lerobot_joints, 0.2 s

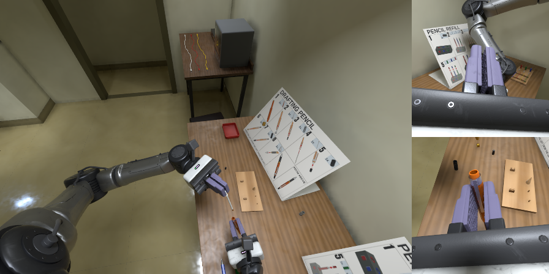R joints 72 20 -127 120 -37 -59 -85, 376 68 136, 58 78 -25, 81 -52 26, 12. L joints 11 46 -25 121 147 -50 -90, 375 141 319, -3 -96 28, -99 0 -11, 3. Torso joints 388. Base. Camera 216 52 751, 46 43 -78, 68 -74 0
{"right_j1.pos": 72.0, "right_j2.pos": 19.6, "right_j3.pos": -127.1, "right_j4.pos": 119.9, "right_j5.pos": -37.4, "right_j6.pos": -58.6, "right_j7.pos": -84.7, "right_grip.pos": 13, "left_j1.pos": 11.5, "left_j2.pos": 45.9, "left_j3.pos": -24.5, "left_j4.pos": 121.3, "left_j5.pos": 146.9, "left_j6.pos": -50.0, "left_j7.pos": -90.2, "left_grip.pos": 3, "t1.pos": 387.8, "forward.pos": 0.0, "left.pos": 0.0, "turn_left.pos": 0.0}

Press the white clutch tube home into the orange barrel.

{"right_j1.pos": 72.0, "right_j2.pos": 19.6, "right_j3.pos": -127.0, "right_j4.pos": 119.7, "right_j5.pos": -37.4, "right_j6.pos": -58.6, "right_j7.pos": -84.7, "right_grip.pos": 0, "left_j1.pos": 6.1, "left_j2.pos": 41.3, "left_j3.pos": -20.2, "left_j4.pos": 120.2, "left_j5.pos": 146.9, "left_j6.pos": -53.4, "left_j7.pos": -90.3, "left_grip.pos": 0, "t1.pos": 388.1, "forward.pos": 0.0, "left.pos": 0.0, "turn_left.pos": 0.0}
